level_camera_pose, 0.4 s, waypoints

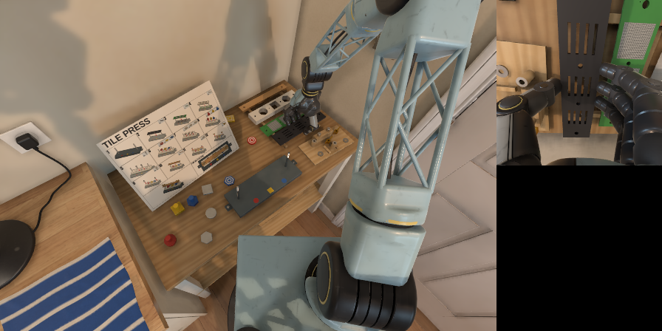R 220 792 684, -1 100 1, -59 -1 81, 53, tips 0 -39 175, 30 37 178, 0 37 178, -30 37 178. Base. Head 1 59. Camera 1646, 0 85 52, 100 0 0
R555698421499600501441499581053t500500500i500500500m500500500r500500500 B500500500 E500500

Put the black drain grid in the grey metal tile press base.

R548679411499600500441499581038t500519495i500491498m500491498r500491498
